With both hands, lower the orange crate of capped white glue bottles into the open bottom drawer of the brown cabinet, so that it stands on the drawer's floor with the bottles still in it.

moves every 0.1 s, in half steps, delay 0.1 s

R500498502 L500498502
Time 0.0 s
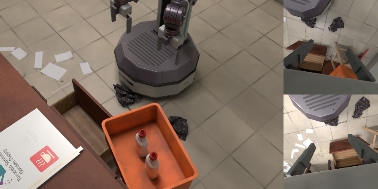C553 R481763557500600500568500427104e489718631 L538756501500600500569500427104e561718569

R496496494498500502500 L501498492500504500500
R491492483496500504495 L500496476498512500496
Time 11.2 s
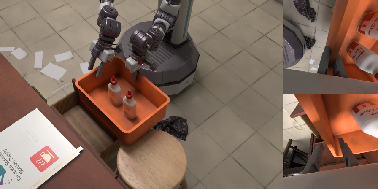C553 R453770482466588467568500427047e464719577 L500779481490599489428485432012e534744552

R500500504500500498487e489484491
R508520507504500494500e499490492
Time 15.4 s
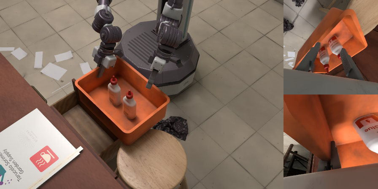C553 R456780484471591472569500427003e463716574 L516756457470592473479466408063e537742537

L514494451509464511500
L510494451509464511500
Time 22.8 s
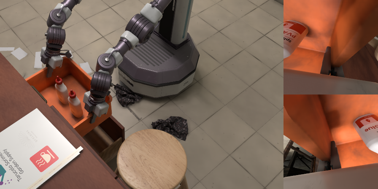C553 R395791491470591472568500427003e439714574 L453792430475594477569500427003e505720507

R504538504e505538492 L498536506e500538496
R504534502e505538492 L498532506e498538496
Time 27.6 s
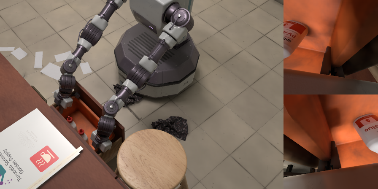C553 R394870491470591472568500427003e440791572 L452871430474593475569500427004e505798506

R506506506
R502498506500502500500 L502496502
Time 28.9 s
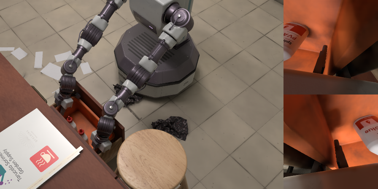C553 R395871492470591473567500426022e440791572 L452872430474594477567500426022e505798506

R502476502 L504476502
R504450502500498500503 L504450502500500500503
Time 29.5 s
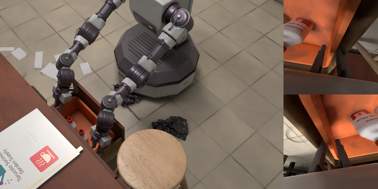C553 R395856492470591472567500426033e436792576 L452857430474594477567500426033e504799508

R516408507 L509410509
R517410511500500500519e496482494 L513414511500500500519
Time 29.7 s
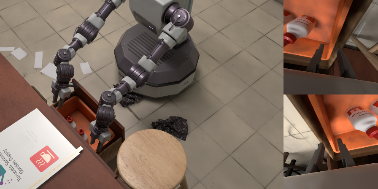C553 R395847492470591472568500426043e434791576 L453847431474594477567500426043e504799508

R519424517 L519424515
R521424520500500498510 L521426518500500498511
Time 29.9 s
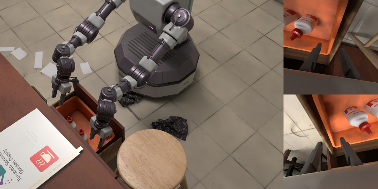C553 R397838494469591472568500426058e434790576 L454839432474594477567500426058e505799507

R521434520 L521434520
R519448515 L517448517
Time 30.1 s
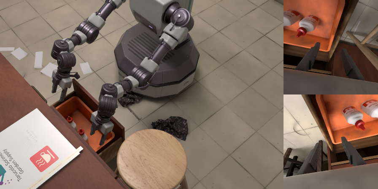C553 R399831496470591472568500426065e435789575 L456832434475594476567500426065e508799505

R511472511502500500500 L511472511
R508488505 L506488504
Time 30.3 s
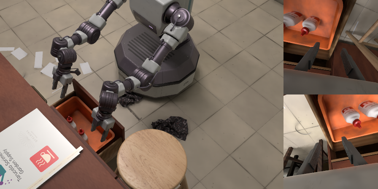C553 R400826497470591472568500426065e437788573 L457827435475594476567500426065e510799503

R502498504
hold
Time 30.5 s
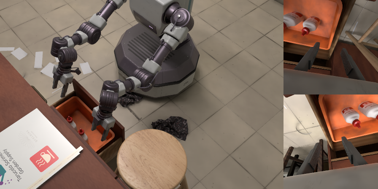C553 R400826497470591473568500426065e438788573 L458827436475594477567500426065e511799502

L502498500
hold
hold
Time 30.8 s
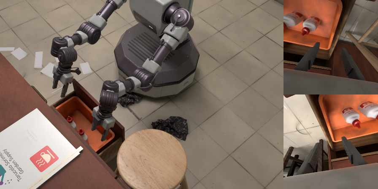C553 R400826497470591473568500426065e438788572 L458827436475594477567500426065e511799502

R502498500 L500498500
hold
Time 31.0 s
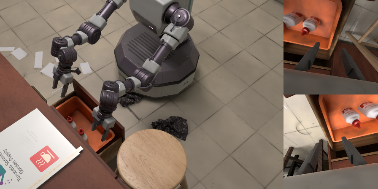C553 R401826497470591473568500426065e438788572 L458827435475594477567500426065e511799502

L500498500
hold
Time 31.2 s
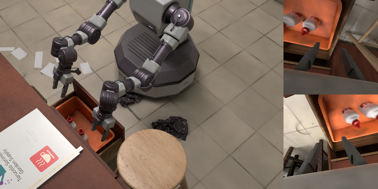C553 R401826497470591473568500426065e438788572 L458827435475594477567500426065e511799502

hold
hold
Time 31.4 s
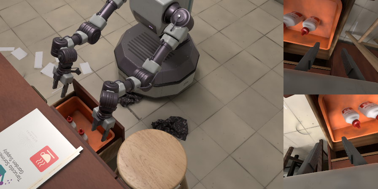C553 R401826497470591473568500426065e438788572 L458827435475594477567500426065e511799502

hold
hold
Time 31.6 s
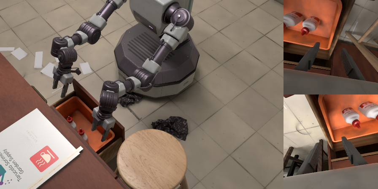C553 R401826497470591473568500426065e438788572 L458827435475594477567500426065e511799502

hold
hold
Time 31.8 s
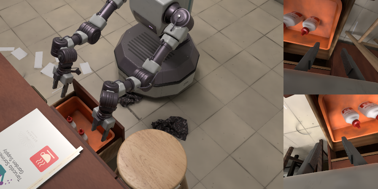C553 R401826497470591473568500426065e438788572 L458827435475594477567500426065e511799502

done
